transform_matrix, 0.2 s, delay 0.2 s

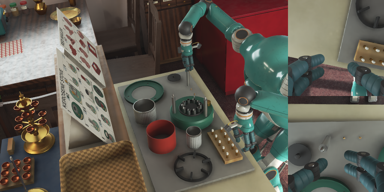R 373 -318 155, 0 0 -100, -3 100 0, 25, tips 0 -22 145, 12 21 146, -12 20 146. L 400 370 214, -1 0 -100, 14 -99 0, 35, tips 0 27 145, 12 -26 146, -12 -26 147. Base. Camera 929 1283 1245, -15 -79 -60, -96 26 -11
right matrix: -1.000 -0.028 0.004 0.373 -0.028 1.000 -0.002 -0.318 -0.004 -0.002 -1.000 0.155; gripper: 0.025; thumb: 0.000 -0.022 0.145; index: 0.012 0.021 0.146; middle: -0.012 0.020 0.146
left matrix: 0.990 0.143 -0.006 0.400 0.143 -0.990 0.000 0.370 -0.006 -0.001 -1.000 0.214; gripper: 0.035; thumb: 0.000 0.027 0.145; index: 0.012 -0.026 0.146; middle: -0.012 -0.026 0.147
base: 0.000 0.000 0.000

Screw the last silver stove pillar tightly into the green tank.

right matrix: -0.976 -0.219 0.004 0.364 -0.219 0.976 -0.005 -0.348 -0.003 -0.006 -1.000 0.152; thumb: 0.000 -0.021 0.145; index: 0.012 0.021 0.147; middle: -0.012 0.021 0.146
left matrix: 0.990 0.143 -0.006 0.400 0.143 -0.990 0.001 0.370 -0.006 -0.002 -1.000 0.214
